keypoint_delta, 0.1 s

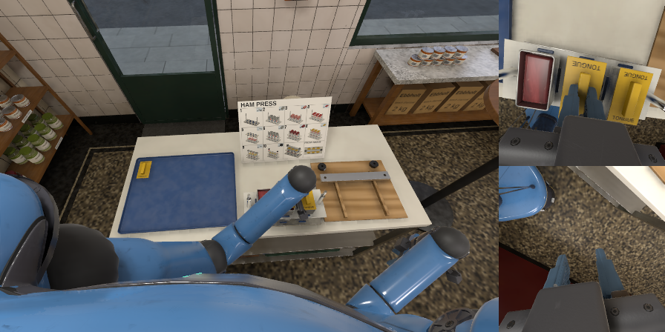R 489 762 127, 0 100 0, 65 0 76, 40. L 135 706 334, -2 97 26, 100 1 5, 13. Base. Camera 1744, 0 84 55, 100 0 0

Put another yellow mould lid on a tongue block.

R500500500 L502503497495500500509501501
